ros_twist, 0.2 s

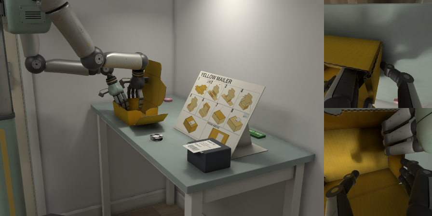R 555 42 81, 6 25 -97, 9 96 26, 97, tips 0 -56 145, 23 59 145, 0 59 146, -23 58 146. L 504 112 29, 28 -21 -94, 12 98 -18, 6, tips 0 13 144, 23 -12 146, 0 -11 146, -23 -11 146. Base. Camera -198 -1561 526, 48 84 -27, 87 -49 0

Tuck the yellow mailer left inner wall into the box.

right_twist: {linear: {x: 0.000, y: 0.000, z: 0.000}, angular: {x: 0.00, y: 0.00, z: 0.00}}
right_gripper: {position: 0.081}
right_thumb: {thumb_x: 0.000, thumb_y: 0.000, thumb_z: 0.000}
right_index: {index_x: 0.000, index_y: -0.012, index_z: -0.004}
right_middle: {middle_x: 0.000, middle_y: -0.010, middle_z: 0.000}
right_ring: {ring_x: 0.000, ring_y: -0.005, ring_z: -0.005}
left_twist: {linear: {x: 0.000, y: 0.000, z: 0.000}, angular: {x: 0.00, y: 0.00, z: 0.00}}
left_gripper: {position: 0.001}
left_thumb: {thumb_x: 0.000, thumb_y: 0.000, thumb_z: 0.000}
left_index: {index_x: 0.000, index_y: 0.000, index_z: 0.000}
left_middle: {middle_x: 0.000, middle_y: 0.000, middle_z: 0.000}
left_ring: {ring_x: 0.000, ring_y: 0.000, ring_z: 0.000}
cmd_vel: {linear: {x: 0.000, y: 0.000}, angular: {z: 0.00}}
